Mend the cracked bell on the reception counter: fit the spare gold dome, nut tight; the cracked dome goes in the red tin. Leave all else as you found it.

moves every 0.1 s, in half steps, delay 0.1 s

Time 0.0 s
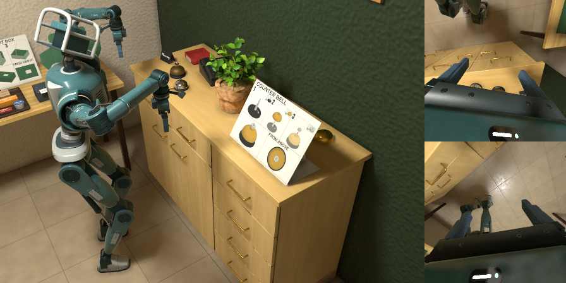C537 R444756621500600500521500402110e395715565 L374746774500600500479500598110e306709801

hold
R500494500 L500494500
R500482500e500482500 L500482500e500482500
R500466500e500464500 L500466500e500464500
R500452500e500452500 L500452500e500452500
R500444500e501452502 L500444500e501450497
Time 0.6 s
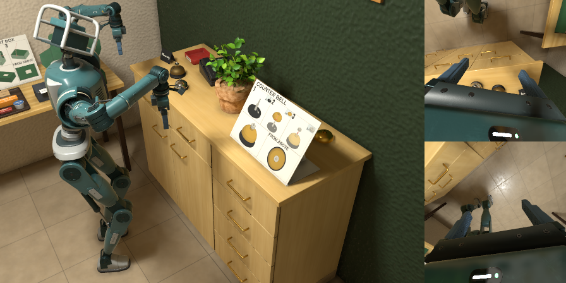C537 R444751621500600500521500402110e395711565 L374741774500600500479500598110e306705801

R500448500e501454502 L500448500e501452497
R500454500e500456500 L500456500e500456500
R500458500e500456500 L500458500e500458500
R500460500e500458500 L500460500e500460500
R500470500e501462497 L500470500e499464503
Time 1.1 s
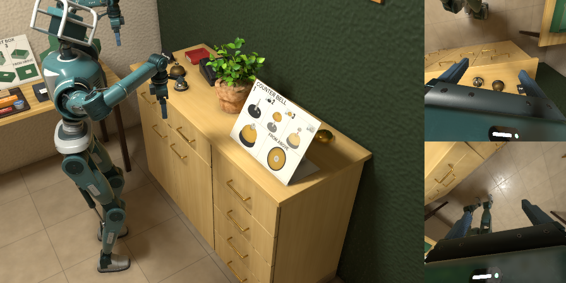C537 R444737621500600500521500402110e395697566 L374727774500600500479500598110e306691800

R500486500e501476497 L500486500e501480504
hold
hold
hold
hold
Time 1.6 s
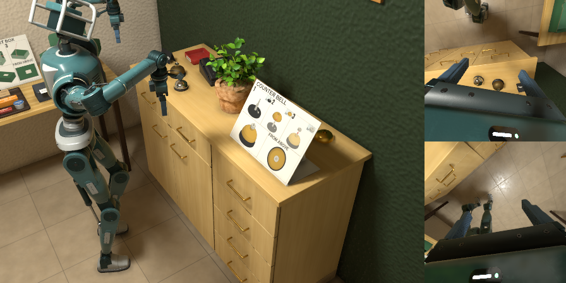C537 R444736621500600500521500402110e395694565 L374726774500600500479500598110e306688801

B501500499
B505503491
B514507477
B525511460
B536514446
B542517435
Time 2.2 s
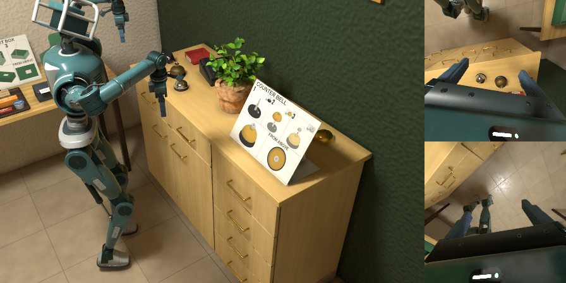C537 R445736616501600500513500401110e391694565 L387726775500600500487500599110e327688809

B546519429
B546519427
B544518431
B539516439
B532513451
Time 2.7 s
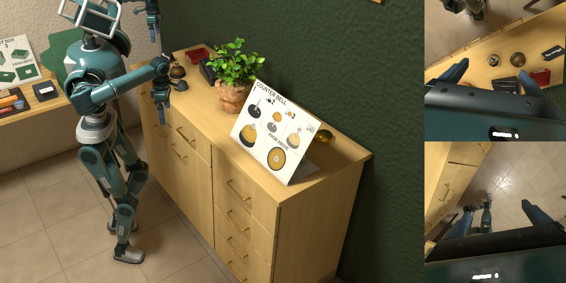C537 R449736602500600500488500401110e383694566 L432726770500600500512500599110e381688818

B521509466
B511504482
hold
hold
hold
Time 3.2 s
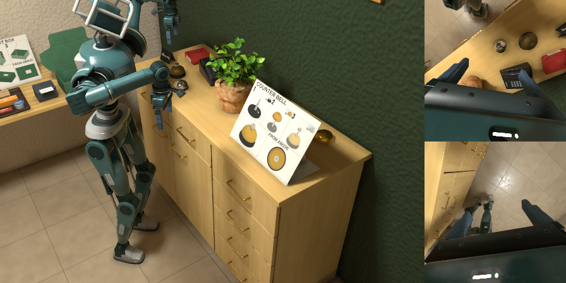C537 R449736597500600500479500402110e381694566 L447726766500600500521500598110e396688818

hold
hold
hold
hold
L499514513500486500460
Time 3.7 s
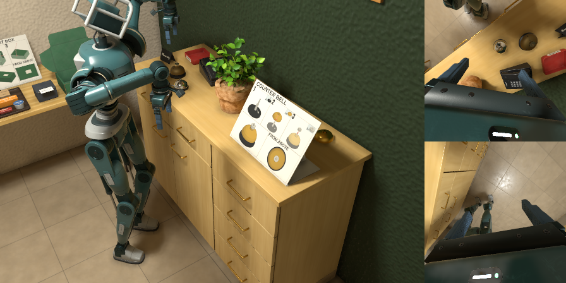C537 R449736597500600500479500402110e381694566 L446726766500600500520500598110e395688818

L499530532500470500460
L498548553500452500460e465542519
L498562569500438500460e438528509
L497574578500426500460e419504495
L496580584500418500463e419486483
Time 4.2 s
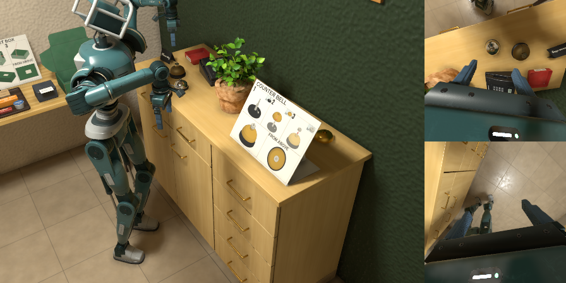C537 R449736597500600500479500402110e381694566 L446739780500600500475500597068e384695820

L497582590500414500500e432478477
L499584591500414500500
L498588588501414498500
L498590581503414499500
L497590573502418501500
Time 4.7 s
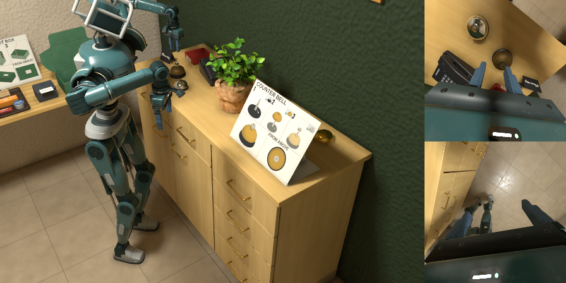C537 R449736597500600500479500402110e381694566 L445760800500600499419500559040e373692817

L499586563500426500500
L500570547501442498500
L500546531501462498500
L500522516502480501500
L499508506502492501500
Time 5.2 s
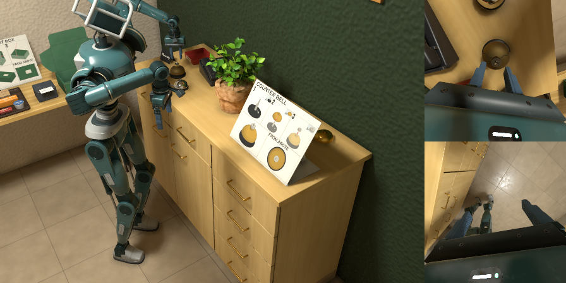C537 R449736597500600500479500402110e381694566 L444777813500600500401500511040e376691817

hold
hold
hold
L500516500
L497534501498500499500
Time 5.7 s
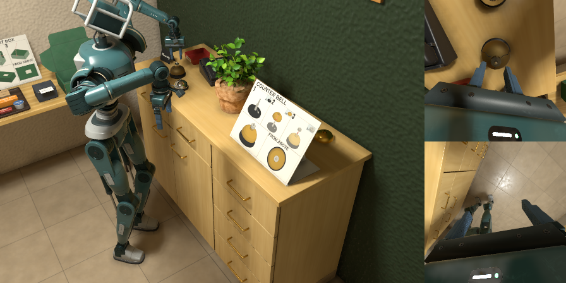C537 R449736597500600500479500402110e381694566 L444778813500600500400500509040e376691817

L497542501
L500538500
L501530498
L500522500
L500512500
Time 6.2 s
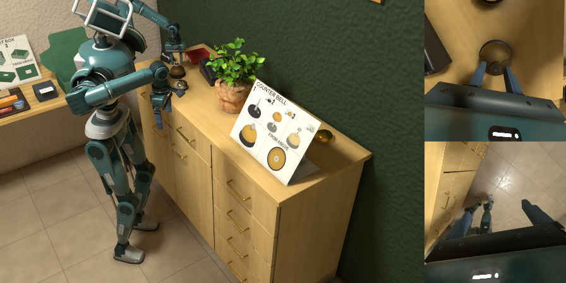C537 R449736597500600500479500402110e381694566 L444787813500600500400500509040e380693819

hold
hold
hold
L500500500500500500460
hold
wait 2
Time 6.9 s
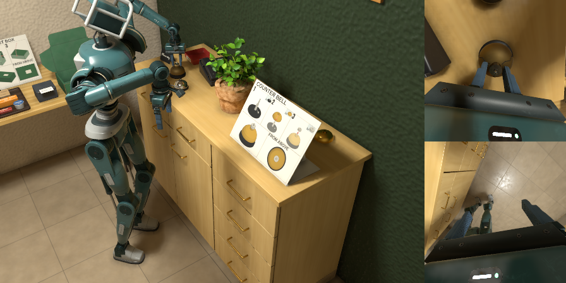C537 R449736597500600500479500402110e381694566 L444788813500600500400500509026e380693819

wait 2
L500502500
L500506500
L500508500500492500500
L500508500500478500500
L500508500500450500500
L500506500498418499500e504496498
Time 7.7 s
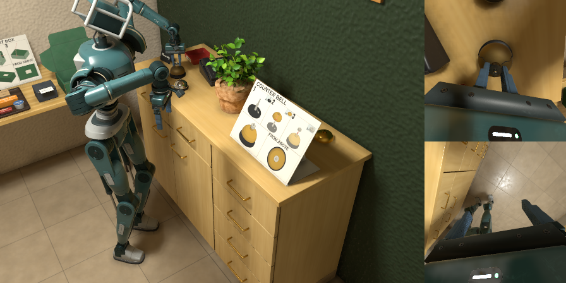C537 R448736597500600500479500402110e381694566 L444788813500600500400500503025e381693819

L500506500497398501500
L500506500499392502500
L500506500499390502500e508494498
L502506501499390502500
L502506501499390502500
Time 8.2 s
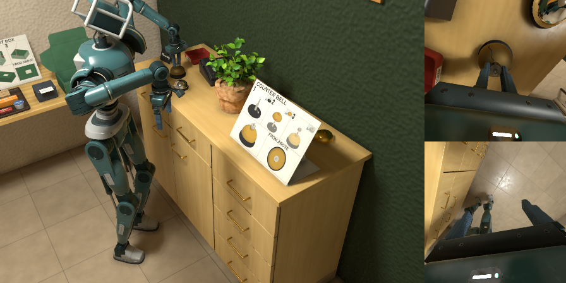C537 R448736597500600500479500402110e381694566 L444789813500600500432500427024e382691818

L502506501499390502500
L502506501497390501500
L502506501497390501500e508492498
L502506501497390501500
L502506501497392501500
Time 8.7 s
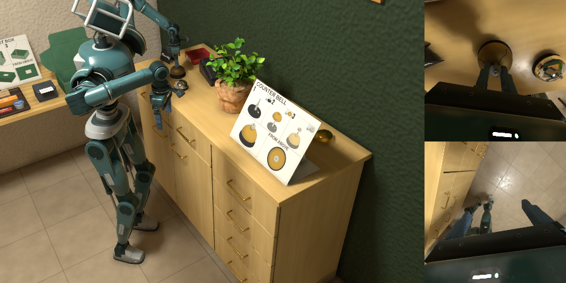C537 R448736597500600500479500402110e381694566 L443788813500600501523501403024e384687817

L502506501496390502500
L502506501496388502500
L502506501499388502500e515490495
L502506501499390502500
L502506501499390502500
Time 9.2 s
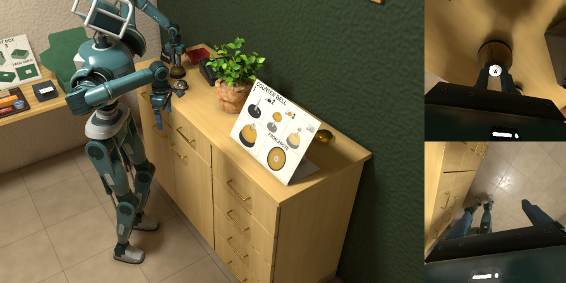C537 R448736597500600500479500402110e381694566 L444788813500600501593500464024e388684815

L499506502499390502500
L499506502499390502500
L499506502497388501500
L500506500497388501500e523484489
L500506500498390503500
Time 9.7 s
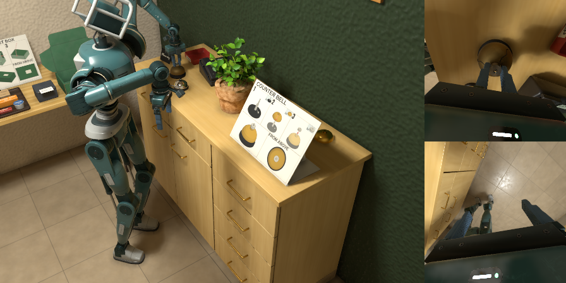C537 R449736597500600500479500402110e381694566 L444788813500600500576499565024e394677811

L499506502498414503500
L499506502499456502500
L500506500499486502500
hold
hold
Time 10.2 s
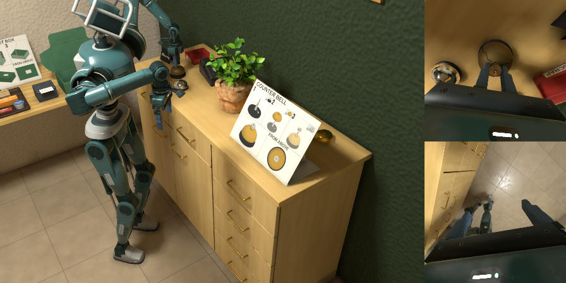C537 R449736597500600500479500402110e381694566 L444788813500600500537500593024e397675809

L502500501500500500500
hold
hold
hold
L500500500
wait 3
L500500500500500500510
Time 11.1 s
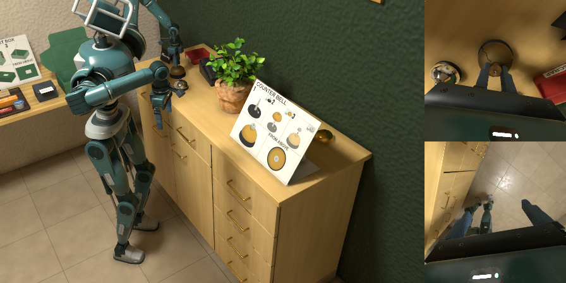C537 R449736597500600500479500402110e381694566 L444788813500600500536500593024e397675809

hold
hold
hold
L500500500500510500500
L498502499500548500500
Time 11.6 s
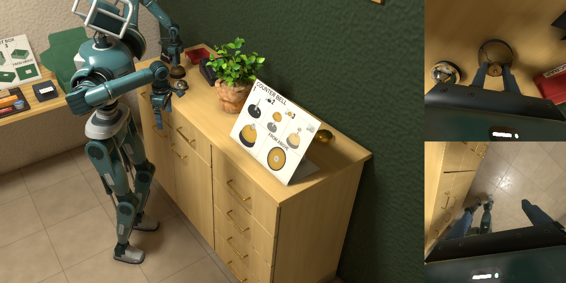C537 R449736597500600500479500402110e381694566 L444788813500600500537500593034e397675809

L497506501500586500500
L497504501500606500500
L500500500500608500500
L500498500501610498500
L500500500501610498500
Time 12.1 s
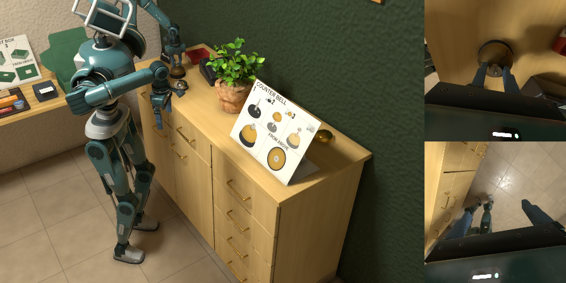C537 R449736597500600500479500402110e381694566 L444789813500600500596500529034e391680813

L500500500501610498500
L502500501501608498500e478522513
L500498500501608498500
L500498500501608498500
L500500500501610498500
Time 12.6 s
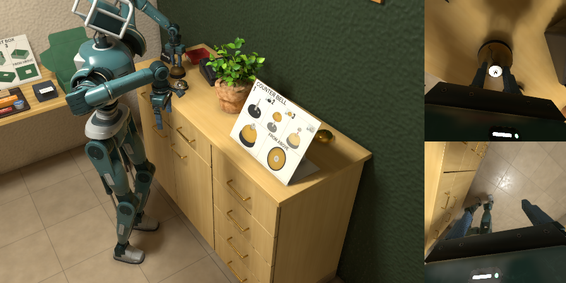C537 R449736597500600500479500402110e381694566 L443789813500600500583500445034e387684815

L500500500501610498500
L500500500503608499500
L500498500503608499500
L500498500501610498500
L500500500501610498500
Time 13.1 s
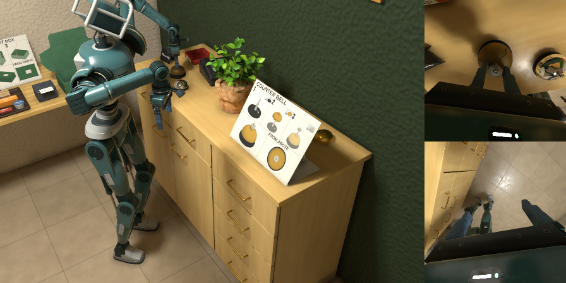C537 R449736597500600500479500402110e381694566 L444788813500600501500501400034e384688817

L500500500501610498500e489518507
L500500500500610500500
L500498500500608500500
L500500500503608499500
L500500500501610498500
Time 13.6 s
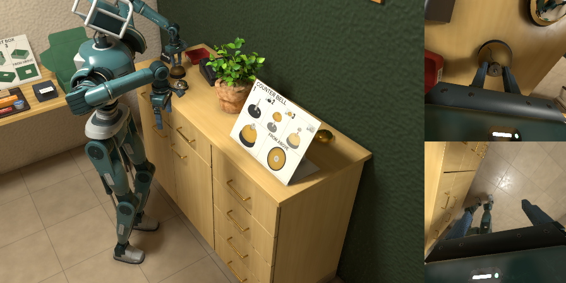C537 R449736597500600500479500402110e381694566 L444788813500600500412500452034e381692819

L500500500501610498500
L500498500501610498500e491514504
L500498500501610498500
L500500500500610500500
L500500500503608499500
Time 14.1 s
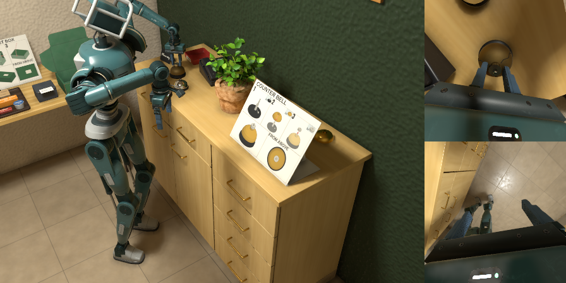C537 R449736597500600500479500402110e381694566 L444788813501600499408501539034e379694819

L500500500503608499500
L500498500501598498500
L500498500500562500500
hold
hold
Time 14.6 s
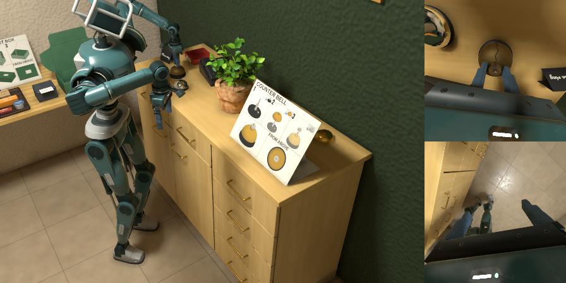C537 R449736597500600500479500402110e381694566 L444788813500600500460500592034e378696820

L500502500500500500466
hold
hold
hold
L500500500500490500500e497506501
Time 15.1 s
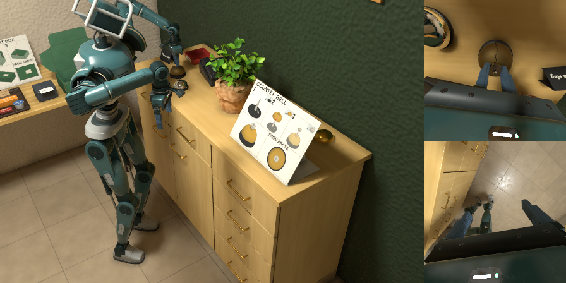C537 R449736597500600500479500402110e381694566 L444788813500600500460500592024e379696820

L500500500500452500500e497502501
L500500500499414502500
L500500500499394502500
L500500500499390502500
L499500502497390501500
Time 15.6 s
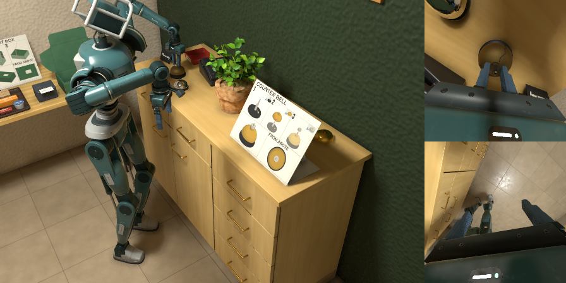C537 R449736597500600500479500402110e381694566 L444788813500600500415500552024e379695820

L499500502497392501500e502494497
L500500500497390501500
L500500500499392502500
L500500500499392502500
L499500502497392501500e504492498
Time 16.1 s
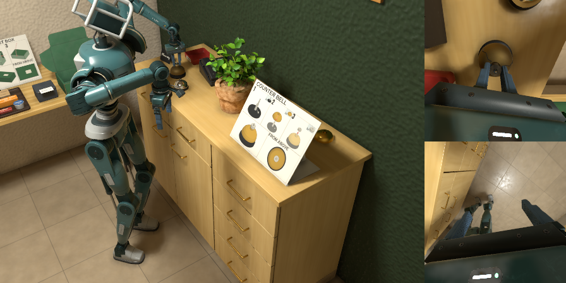C537 R449736597500600500479500402110e381694566 L444788813500600500413501450024e381691818

L499500502497390501500
L500500500499390502500
L500502500499392502500
L500502500499390502500e508490495
L500502500497390501500
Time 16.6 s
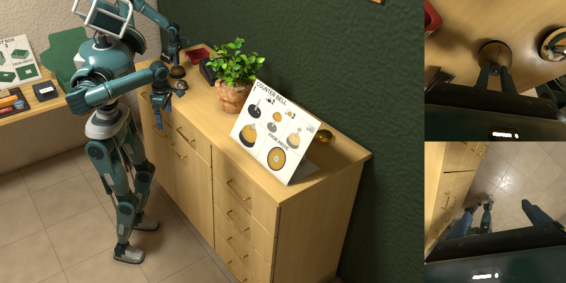C537 R449736597500600500479500402110e381694566 L444788813501600501493501400024e383688817

L500502500497390501500
L500502500496392502500
L498502499496392502500
L498502499497390501500e510488495
L500502500497390501500
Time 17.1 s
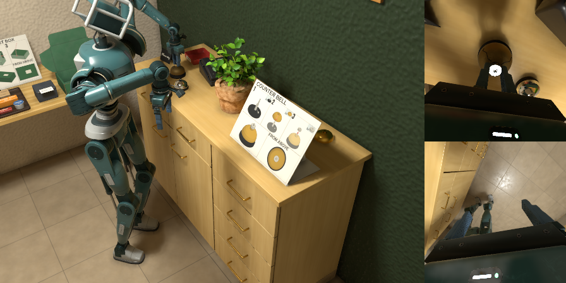C537 R449736597500600500479500402110e381694566 L444788813500600501573501431024e386685816

L500502500497392501500
L498502499497392501500
L498502499497390501500e515484491
L498502499497390501500
L498502499497390501500
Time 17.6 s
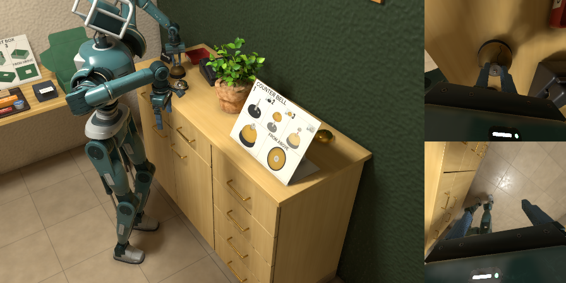C537 R449736597500600500479500402110e381694566 L444788813500600501598500522024e389681813

L498504499498392503500
L498504499498392503500e524482487
L498504499499400502500
L498504499499438502500
L498504499497478501500
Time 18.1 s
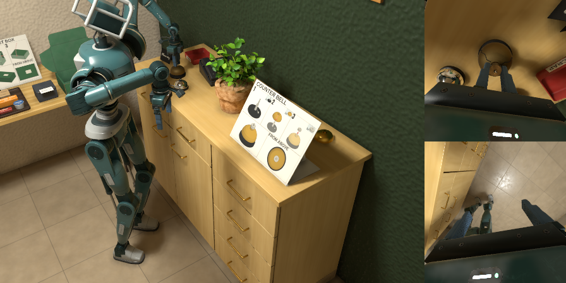C537 R449736597500600500479500402110e381694566 L444787813500600501542499591024e395675809

hold
hold
L500500500500500500500
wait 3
L500500500500500500510
hold
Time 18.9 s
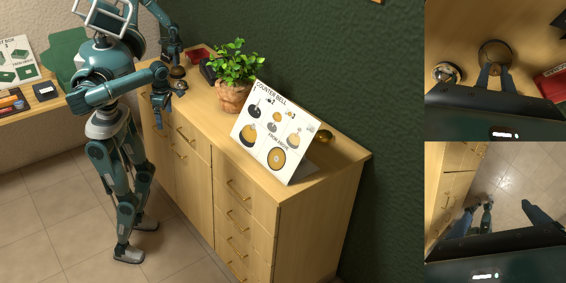C537 R449736597500600500479500402110e381694566 L444787813500600501538499593024e396674808

hold
hold
L500500500500506500500
L500502500499540502500
L500502500499582502500
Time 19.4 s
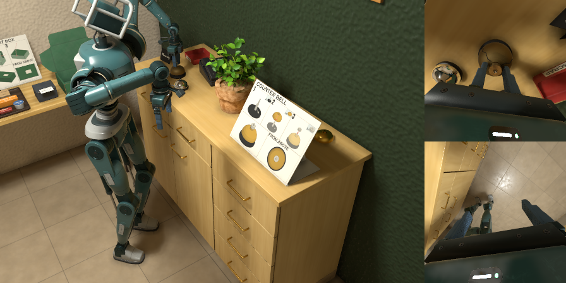C537 R449736597500600500479500402110e381694566 L444787813500600501539499592034e396674808

L500502500500604500500
L500500500501608498500
L500500500501608498500
L500500500501610498500
L500500500501610498500
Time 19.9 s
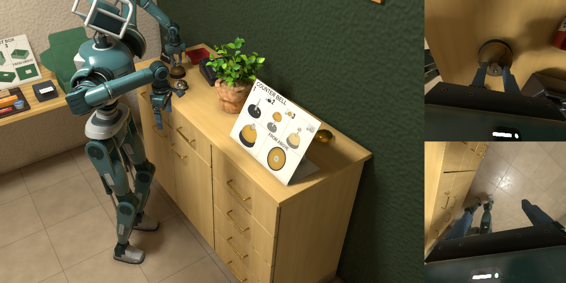C537 R449736597500600500479500402110e381694566 L444788813500600500595500531034e391680813

L500500500501608498500e478524513
L502500501501608498500
L502500501501610498500
L500498500501610498500
L500498500501610498500
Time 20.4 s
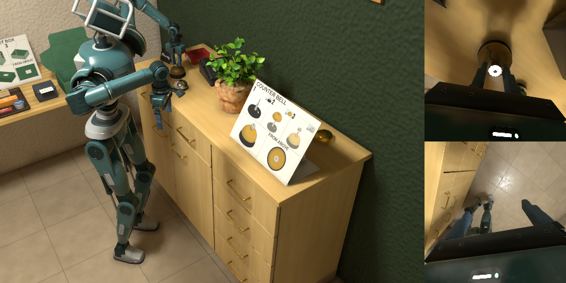C537 R449736597500600500479500402110e381694566 L444788813500600500579500438034e386685816

L500500500501610498500
L500500500503610499500
L500500500503608499500
L500500500501608498500
L500500500500608500500
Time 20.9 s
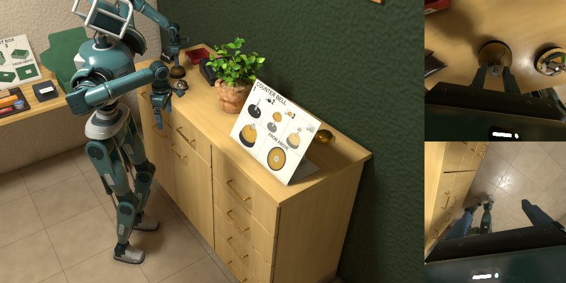C537 R449736597500600500479500402110e381694566 L444788813500600501492501400034e383689817

L502500501501610498500e489518507
L502500501501610498500
L500500500501610498500
L500500500503610499500
L500500500503610499500
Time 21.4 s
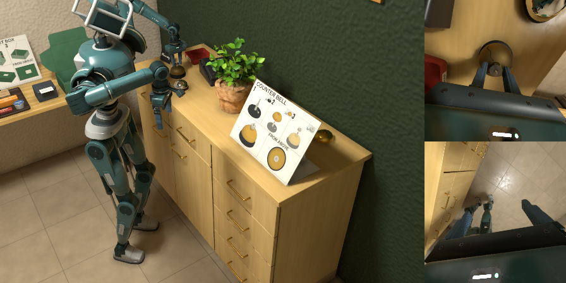C537 R449736597500600500479500402110e381694566 L444788813501600500409500460034e380693819

L500498500500610500500
L500500500500608500500
L500500500501610498500e492516505
L500500500501610498500
L500500500501610498500
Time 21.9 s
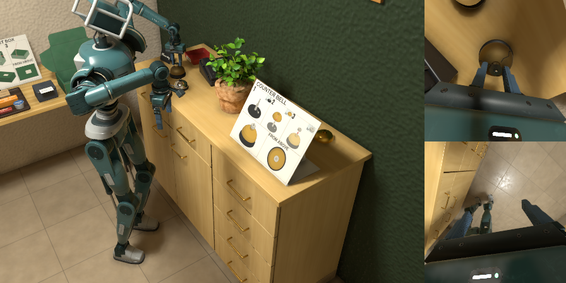C537 R449736597500600500479500402110e381694566 L444788813500600500411500545034e379695819

L500500500503604499500
L500500500502570501500
L500500500500528500500
hold
L500500500500500500466
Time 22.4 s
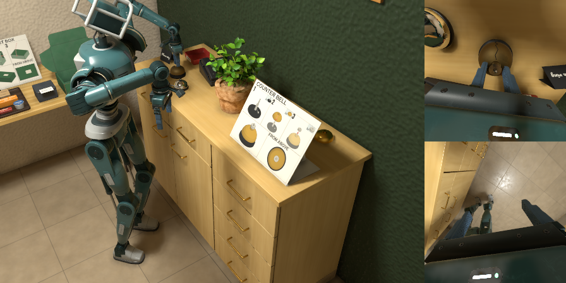C537 R449736597500600500479500402110e381694566 L444788813500600500462500592034e378697820

hold
hold
hold
L500500500500494500500
L500500500500460500500
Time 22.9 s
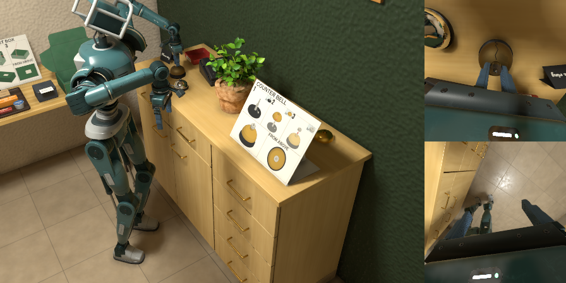C537 R449736597500600500479500402110e381694566 L444788813500600500462500592024e378697820

L500500500499420502500e500498500
L500500500499396502500
L500500500499392502500
L500500500497390501500
L501500498497390501500
